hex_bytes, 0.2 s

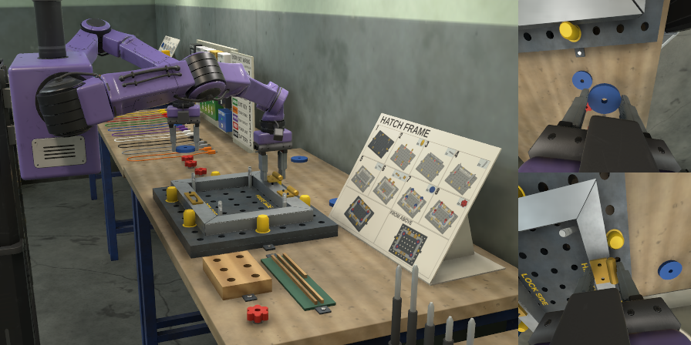R 31 480 1656, 0 100 0, 94 0 33, 42. L -228 441 1842, 0 100 0, -100 0 -8, 57. Base. Camera 1384, 0 27 96, 100 1 0

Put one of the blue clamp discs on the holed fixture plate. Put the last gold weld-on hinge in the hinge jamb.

80380883F800800800A51800800800800800800830800800800
